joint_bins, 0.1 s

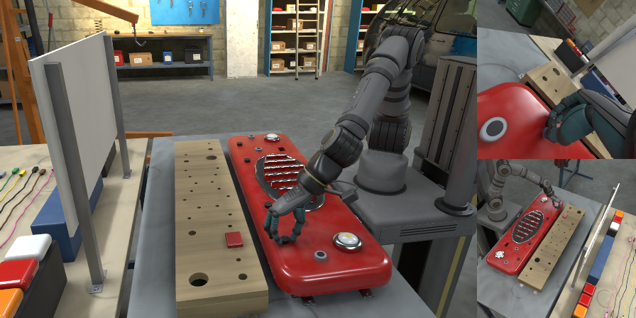R joints -54 17 -11 111 -43 32 77, 433 276 933, 0 0 -100, 100 1 0, 18, tips 13 23 104, 18 52 106, 3 53 105. Torso joints 520. Base. Camera 623 846 1374, -15 -90 -41, -99 16 0

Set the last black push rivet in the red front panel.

129 125 129 127 131 131 123 71 128 129 128 128 128 128 128 128 128 128 128 128 128
